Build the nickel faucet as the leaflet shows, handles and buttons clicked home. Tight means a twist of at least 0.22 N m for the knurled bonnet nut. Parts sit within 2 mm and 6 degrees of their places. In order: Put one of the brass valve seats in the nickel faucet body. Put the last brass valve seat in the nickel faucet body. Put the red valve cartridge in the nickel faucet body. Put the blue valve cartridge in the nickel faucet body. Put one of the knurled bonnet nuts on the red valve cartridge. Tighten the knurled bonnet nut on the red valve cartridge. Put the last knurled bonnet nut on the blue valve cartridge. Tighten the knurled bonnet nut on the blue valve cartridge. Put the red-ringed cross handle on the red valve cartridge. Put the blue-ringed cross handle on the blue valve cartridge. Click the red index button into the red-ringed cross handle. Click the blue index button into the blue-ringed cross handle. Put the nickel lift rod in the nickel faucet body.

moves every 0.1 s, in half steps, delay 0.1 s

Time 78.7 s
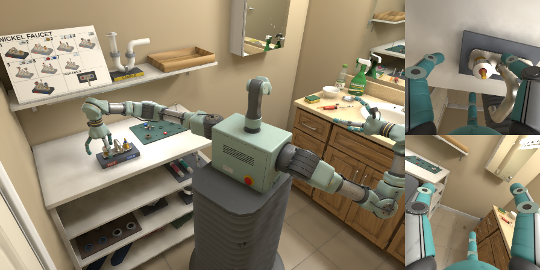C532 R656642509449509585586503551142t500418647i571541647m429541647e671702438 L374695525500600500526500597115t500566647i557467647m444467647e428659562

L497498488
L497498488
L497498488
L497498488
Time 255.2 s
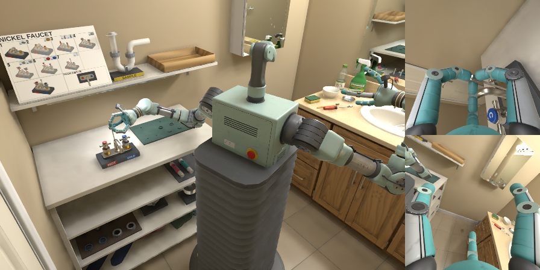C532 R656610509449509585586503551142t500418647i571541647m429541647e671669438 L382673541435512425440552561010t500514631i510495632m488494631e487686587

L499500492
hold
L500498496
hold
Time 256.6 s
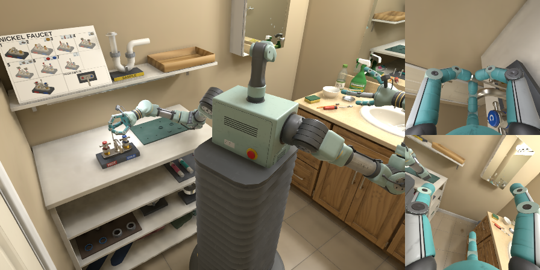C532 R656610509449509585586503551142t500418647i571541647m429541647e671669438 L382674540434512426440552561010t500514631i510495632m488494631e487687586

L502498498
hold
L502500498
hold
L500502498
L500504498
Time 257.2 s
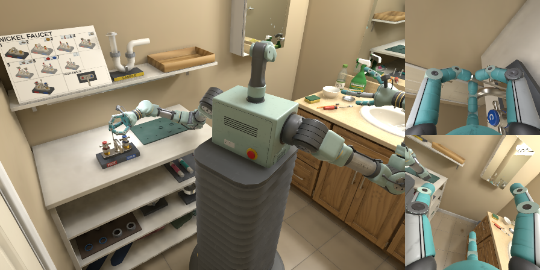C532 R656610509449509585586503551142t500418647i571541647m429541647e671669438 L382674540434512426440552561010t500514631i510495632m488494631e487688586

L500506498
L500508496
L500510496i496502498m508508493
L500514498t500493495i495503497m508509492
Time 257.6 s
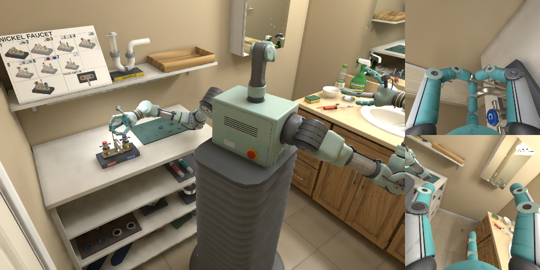C532 R656610509449509585586503551142t500418647i571541647m429541647e671669438 L382675540434511426440551561010t500514631i511495632m488494631e487688585

L498518500t500492495i493504496m509510491
L498520500
L498522498i492505495m509511491
L496524498
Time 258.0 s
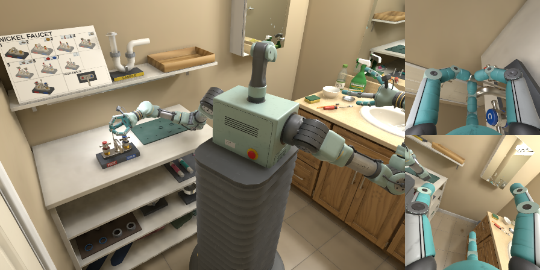C532 R657610509449509585586504551142t500418647i571541647m429541647e671670438 L382675539434511426439551561010t500513631i511493632m489493631e488688585

L496522500
Li488507493
L496514502500500498500t500494496i484509490m508507493
hold
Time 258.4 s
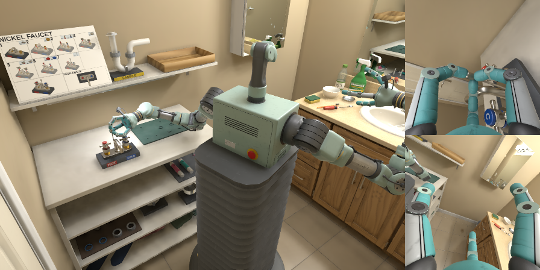C532 R657610509449509585586503551142t500418647i571541647m429541647e671670438 L382676539434511425439551561011t500512631i516492634m490496630e488689584

hold
Lt500495496i483509489m507505494
hold
L498512500
L498506500
L498500500
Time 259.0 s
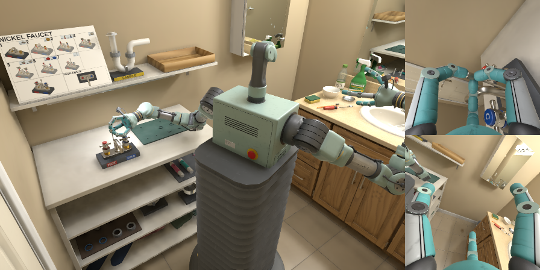C532 R657610509449509585586503551142t500418647i571541647m429541647e671670438 L382676539434511425439551561011t500512631i516492634m490496630e488689584

L496494502m507504495
L496490500
L498488500
L500486498i485509489m508501495
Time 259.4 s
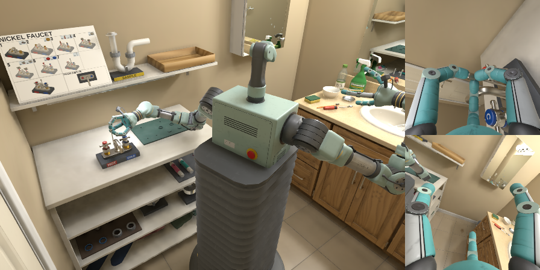C532 R656610509449509585586503551142t500418647i571541647m429541647e671670438 L382676539434512425440552561011t500513631i514492633m489498631e488688585

hold
Lt500497498i490508492m506498497
Lm506498497
Li489509491m506498497
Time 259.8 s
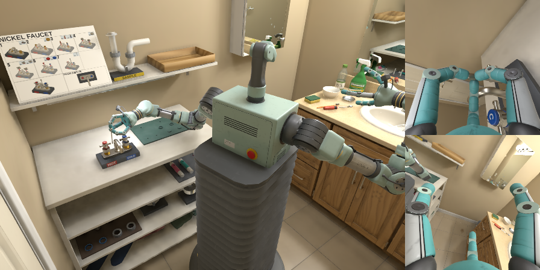C532 R656610509449509585586503551142t500418647i571541647m429541647e671669438 L382674539434511425440552561011t500514631i513492633m489496631e487688585

Li490508492
hold
hold
L498498498500496496500t500494497i490509492m504502497
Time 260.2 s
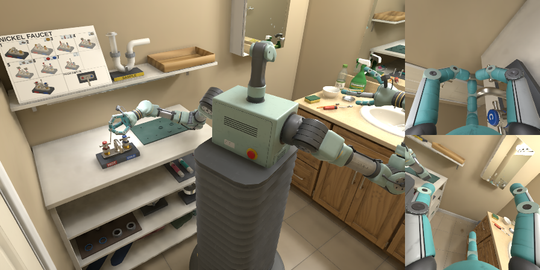C532 R656610509449509585586503551142t500418647i571541647m429541647e671669438 L382674539434511425440552561011t500515632i512493632m491494631e487688585

L496496498497494490500m504503497
L494494498495490484500t500493496
L492494499495486478500i490509491
L492496499492484474500i490510491
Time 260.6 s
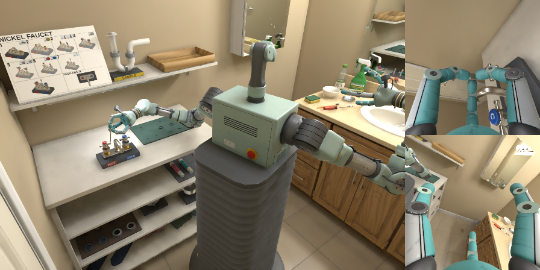C532 R656610509449509585586503551142t500418647i571541647m429541647e671669438 L382674539439514422441557557010t500515632i511493632m491494631e485685587

L492498499492484474500m505504497
L494500498495486480500
L494498498497490486500t500492495i490510490m505504496
Li490511490
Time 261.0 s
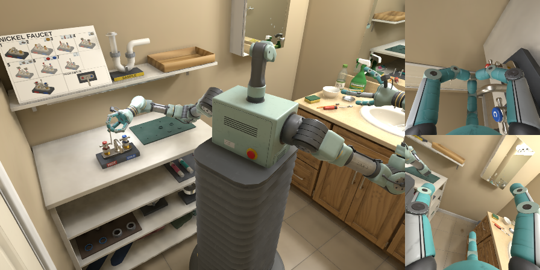C532 R656610509449509585586503551142t500418647i571541647m429541647e671669438 L381674539448519417444567550010t500515632i511493632m491494631e479679589

L498498498500498496500
Li489511489m505505496
hold
hold
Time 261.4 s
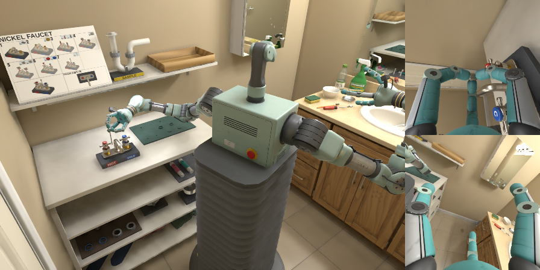C532 R656610509449509585586503551142t500418647i571541647m429541647e671669438 L380674539451520415446569548010t500515632i511493632m491494631e477677590

hold
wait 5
L500498498498496496500
L500498498498494492500i489512489m504505497
L500498498497492490500
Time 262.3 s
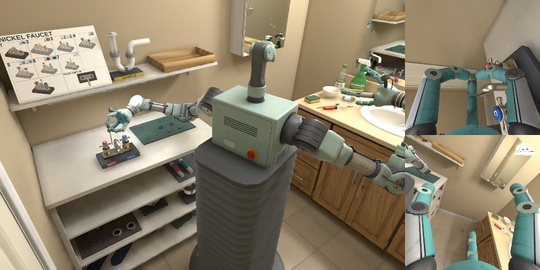C532 R656610509449509585586503551142t500418647i571541647m429541647e671669438 L381674539451520415446569547010t500515632i511493632m491494631e477677590

L500498498499494490500
L500498498500496494500
L500498496500498496500
L500498496500498498500
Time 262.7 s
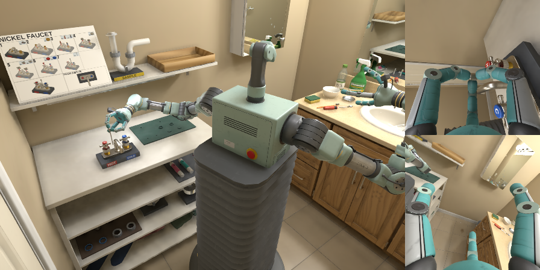C532 R656610509449509585586503551142t500418647i571541647m429541647e671669438 L381674539456521413448573544010t500515632i511494632m491495631e475675590

hold
L500498498i489512488m503504497
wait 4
L504498498
L510498499m502504498
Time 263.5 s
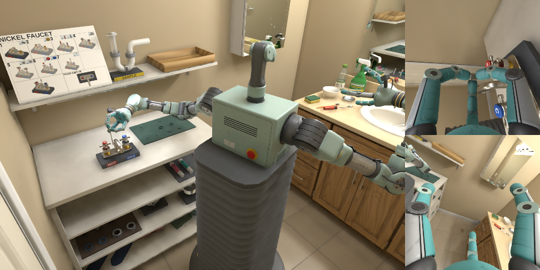C532 R656610509449509585586503551142t500418647i571541647m429541647e671669438 L381674539457522412448574544010t500515632i511494632m491495631e474674591

L512498501
L512498501
hold
hold
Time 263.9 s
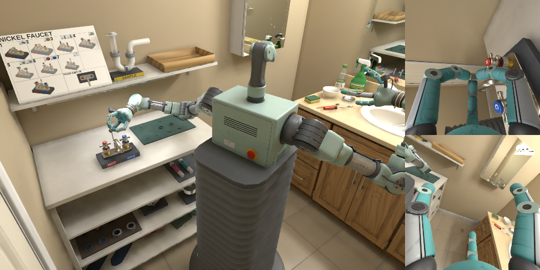C532 R656610509449509585586503551142t500418647i571541647m429541647e671669438 L383674540457522412448574544010t500515632i511494632m490495631e476675591

L500500498
L500502498
L500504498
L500504498
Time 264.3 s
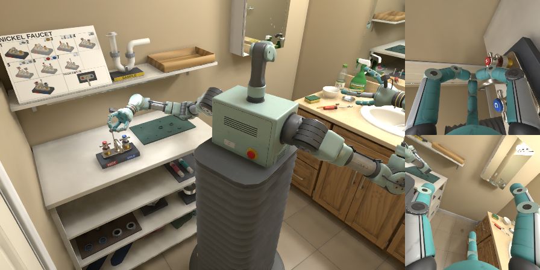C532 R656610509449509585586503551142t500418647i571541647m429541647e671669438 L383674540457522412448574544010t500515632i511494632m490495631e477675591

L500504498
L500504496t501491494m501504498
L500504496
hold
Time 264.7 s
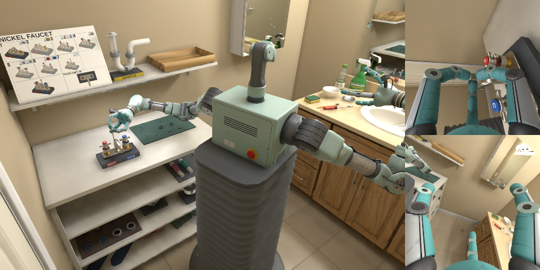C532 R656610509449509585586503551142t500418647i571541647m429541647e671669438 L383675540457522412448574544010t500515632i511494632m490495632e477676591

hold
hold
L500502498
L500508498
L500512498
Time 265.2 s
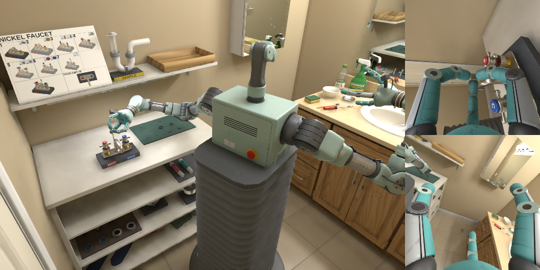C532 R656610509449509585586503551142t500418647i571541647m429541647e671669438 L383676540457522412448574544010t500515632i511494632m490496631e477676591

L500512498
L498512496
L498510494
L498508494
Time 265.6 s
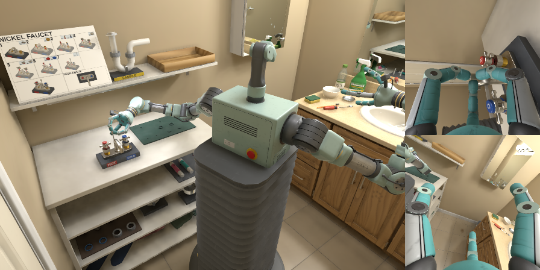C532 R656610509449509585586503551142t500418647i571541647m429541647e671669438 L383679540457522412448574544010t500515632i511494632m490496631e477677590

L498504496
L498502496t501491494m502502498
hold
hold
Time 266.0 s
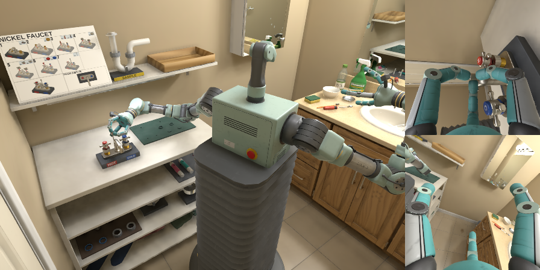C532 R656610509449509585586503551142t500418647i571541647m429541647e671669438 L383680539457522412448574544010t500515632i511494632m490496631e477677590

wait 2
Lt500495498i494506495m501501500
Lt500500501i499500500m501500500
Lt500502500i501499500m499499500
Lt500503499i503499499m497499499
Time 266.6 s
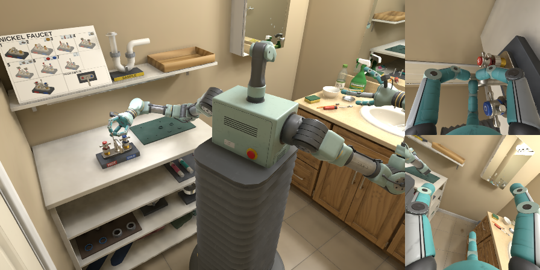C532 R656610509449509585586503551142t500418647i571541647m429541647e671669438 L383680539457522412448574544011t500516632i511493633m490495632e477677590

Lt500504499i503499499m496498500
Lt500506500i507497500m492495501
Lt500504500m493495501
Lt500502501m495496501
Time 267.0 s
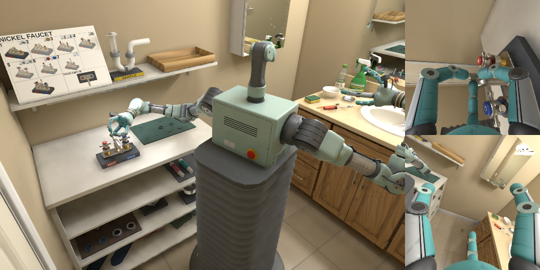C532 R656610509449509585586503551142t500418647i571541647m429541647e671669438 L383680539457522412448574544021t500521632i515491632m485493631e477677590

hold
Li501499500
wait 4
L502500496
L504500494500500502500
